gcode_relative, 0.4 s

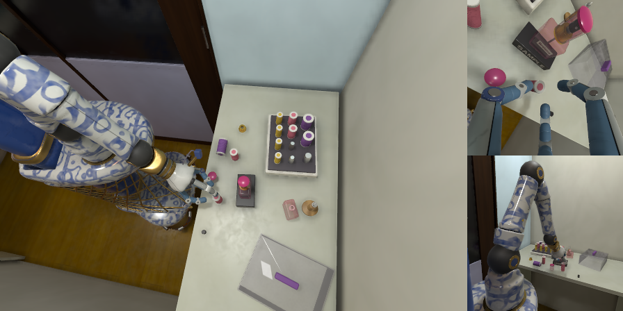R 482 -175 101, 63 -26 -73, 1 -94 34, 46, tips 0 -31 147, 27 16 147, -27 16 147. Base. Camera 644 -327 831, -11 35 -93, 99 3 -10

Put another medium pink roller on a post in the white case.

G91 G1 X2.1 Y-1.2 Z-4.8
